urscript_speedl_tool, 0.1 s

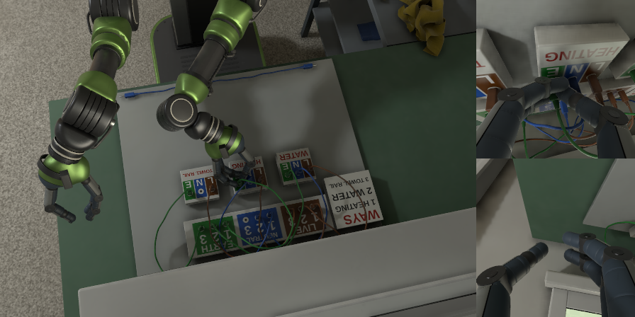R -298 823 119, 4 79 -62, 91 22 34, 17, tips 0 -18 145, 12 17 147, -12 17 147. L 39 933 225, 32 79 -52, 95 -25 20, 0, tips 0 9 143, 12 6 140, -12 -13 146. Base. Camera 992, 4 96 28, 100 -4 0

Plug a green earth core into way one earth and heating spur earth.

speedl(in_tool([0.000, 0.000, 0.000, 0.00, 0.00, 0.00]), a=5) # right
rq_move(220) # right
set_thumb([0.000, 0.000, 0.000]) # right
set_index([0.000, 0.000, 0.000]) # right
set_middle([0.000, 0.000, 0.000]) # right
speedl(in_tool([-0.005, -0.006, -0.020, 0.00, 0.00, 0.00]), a=5) # left
rq_move(254) # left
set_thumb([0.000, -0.016, 0.003]) # left
set_index([0.000, 0.000, 0.000]) # left
set_middle([0.000, 0.000, 0.000]) # left
set_base([0.000, 0.000, 0.00])
